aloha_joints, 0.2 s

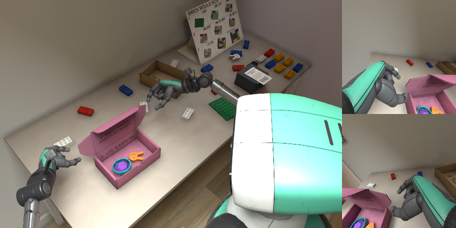R joints 35 43 -18 95 77 -53 35, 601 -187 157, 6 79 -61, 100 -8 0, 23, tips 15 19 124, 16 71 125, 6 44 74, -10 40 66, -22 39 59. L joints 61 63 -61 97 94 -29 44, 597 173 156, 8 -80 -60, -99 -10 1, 27, tips 15 -17 124, 15 -74 125, 6 -43 74, -10 -40 66, -21 -39 59. Torso joints 243. Base. Camera 8 351 945, 46 -51 -73, -70 -71 5
[1.069, 1.096, -1.070, 1.696, 1.634, -0.500, 0.766, 0.28, 0.015, -0.017, 0.124, 0.015, -0.074, 0.125, 0.006, -0.043, 0.074, -0.010, -0.040, 0.066, -0.021, -0.039, 0.059, 0.611, 0.755, -0.315, 1.652, 1.339, -0.919, 0.611, 0.24, 0.015, 0.019, 0.124, 0.016, 0.071, 0.125, 0.006, 0.044, 0.074, -0.010, 0.040, 0.066, -0.022, 0.039, 0.059, 0.243, 0.000, 0.000, 0.000]

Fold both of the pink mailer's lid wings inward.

[1.070, 1.097, -1.071, 1.698, 1.632, -0.500, 0.769, 0.24, 0.015, -0.019, 0.124, 0.015, -0.073, 0.125, 0.006, -0.043, 0.074, -0.010, -0.040, 0.065, -0.022, -0.039, 0.059, 0.610, 0.755, -0.315, 1.653, 1.339, -0.919, 0.611, 0.27, 0.015, 0.019, 0.125, 0.016, 0.074, 0.125, 0.007, 0.044, 0.074, -0.010, 0.040, 0.066, -0.020, 0.039, 0.060, 0.243, 0.000, 0.000, 0.000]
